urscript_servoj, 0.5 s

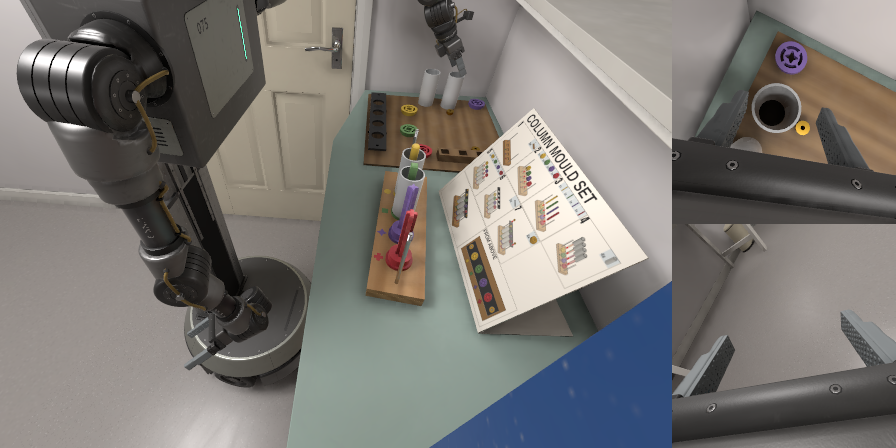R joints -2 6 -21 35 -68 -107 80, 16 -326 587, -71 -60 -37, -47 79 -39, 110. L joints 100 59 -120 65 -43 -3 -62, 665 639 1017, 53 18 -83, 32 -95 -1, 71. Torso joints 803. Base. Camera 447 -599 1487, -11 66 -74, 98 18 2
servoj([-0.0386, 0.1035, -0.3652, 0.6036, -1.1874, -1.8666, 1.3950]) # right
rq_move(0) # right
servoj([1.7531, 1.0311, -2.0864, 1.1413, -0.7473, -0.0510, -1.0767]) # left
rq_move(90) # left
set_torso([0.803])
set_base([0.000, 0.000, 0.0000])

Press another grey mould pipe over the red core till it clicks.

servoj([1.7309, 1.0214, -2.0823, 1.0969, -0.7242, -0.0400, -1.0803]) # left
set_base([0.000, 0.000, 0.0002])
